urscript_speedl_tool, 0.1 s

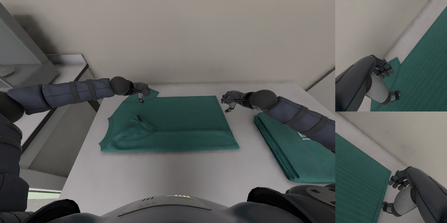R 316 461 404, 0 99 14, -1 -14 99, 44, tips 15 17 124, 21 77 125, 4 77 125, -13 78 121, -28 79 109. L -131 462 469, 4 99 12, -35 13 -93, 45, tips 15 -17 125, 21 -77 125, 4 -77 125, -13 -77 122, -28 -79 109. Base. Head -3 52. Camera 549, 0 78 62, 100 0 0

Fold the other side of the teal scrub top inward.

speedl(in_tool([0.010, 0.167, 0.046, 0.07, -0.02, 0.14]), a=5) # right
rq_move(136) # right
set_thumb([0.000, 0.000, 0.000]) # right
set_index([0.000, 0.000, 0.000]) # right
set_middle([0.000, 0.000, 0.000]) # right
set_ring([0.000, 0.000, 0.000]) # right
set_little([0.000, 0.000, 0.000]) # right
speedl(in_tool([-0.083, -0.156, 0.048, -0.19, 0.03, 0.04]), a=5) # left
rq_move(136) # left
set_thumb([0.000, 0.000, 0.000]) # left
set_index([0.000, 0.000, 0.000]) # left
set_middle([0.000, 0.000, 0.000]) # left
set_ring([0.000, 0.000, 0.000]) # left
set_little([0.000, 0.000, 0.000]) # left
set_base([0.000, 0.000, 0.00])
set_head([0.00, 0.00])
